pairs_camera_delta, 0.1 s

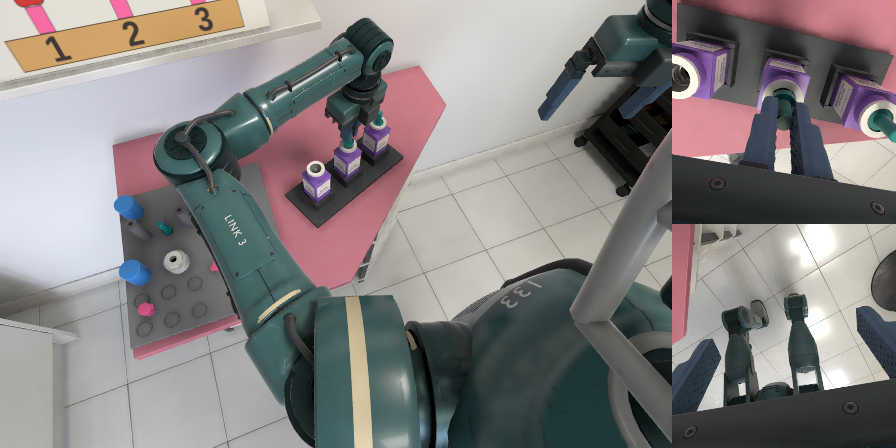R 358 -163 469, -1 44 90, 100 -3 3, 110. L 27 -191 693, -10 36 93, 74 -60 31, 12. Base. Camera 705, 1 -44 -90

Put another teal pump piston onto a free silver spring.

L: position x=+0 y=+3 z=+6 grip=-3 | base forward=+0 left=+0 turn_left=+0.0
